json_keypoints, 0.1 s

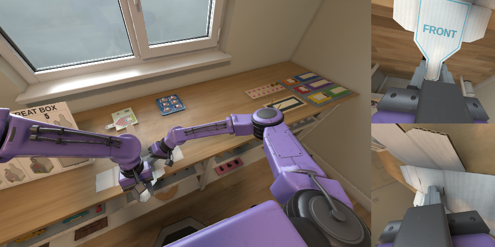R 447 52 15, -6 75 -66, 6 -66 -75, 0. L 295 69 89, -35 -2 -94, 7 -100 0, 35. Base. Head -19 49. Camera 121 -26 623, 62 -21 -75, -33 -95 0
{"right": {"points": [453.9, -37.7, 94.4, 446.7, 58.8, 22.7, 447.9, 45.6, 7.7]}, "left": {"points": [337.1, 71.3, 201.6, 296.7, 41.0, 89.3, 292.7, 96.2, 89.4]}, "base": [0.0, 0.0, 0.000], "head": [-0.331, 0.852]}

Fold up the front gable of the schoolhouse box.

{"right": {"points": [454.0, -36.7, 87.6, 446.2, 58.7, 14.6, 447.3, 45.3, -0.3]}, "left": {"points": [386.9, 75.0, 242.0, 348.2, 47.0, 129.1, 344.3, 97.0, 129.1]}}
